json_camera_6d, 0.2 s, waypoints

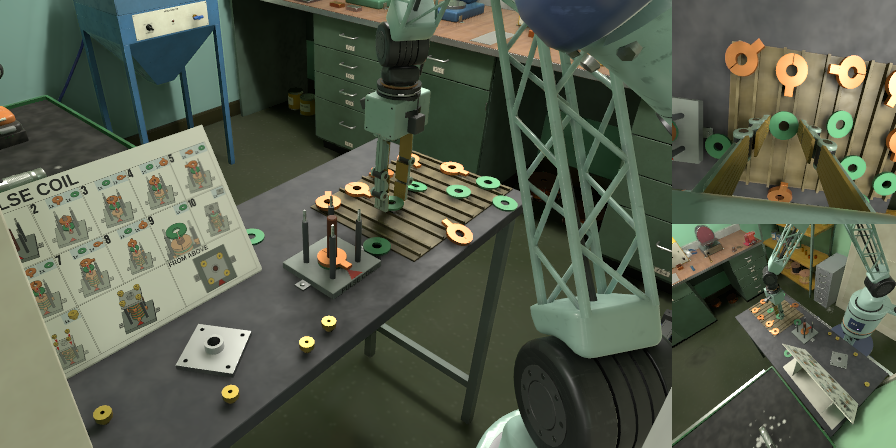R 126 -67 1276, -1 83 55, 69 -40 61, 56. Base. Camera 693, 0 -83 -55
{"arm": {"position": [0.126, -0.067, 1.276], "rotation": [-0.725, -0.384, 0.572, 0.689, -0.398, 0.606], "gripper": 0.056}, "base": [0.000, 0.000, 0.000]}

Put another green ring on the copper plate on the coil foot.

{"arm": {"position": [0.117, -0.077, 1.253], "rotation": [-0.725, -0.383, 0.572, 0.689, -0.398, 0.606], "gripper": 0.046}, "base": [0.000, 0.000, 0.000]}
